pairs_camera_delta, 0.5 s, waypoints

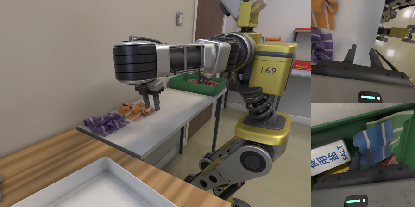R 322 -135 1419, -29 80 52, -76 -53 38, 18. L -13 12 787, 14 84 52, 79 22 -57, 40. Base. Camera 413, 1 -94 -35

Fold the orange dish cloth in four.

R: position x=+7 y=-13 z=-10 rotation rx=-7.0 ry=+3.3 rz=-8.9 | base forward=+0 left=+0 turn_left=+0.0
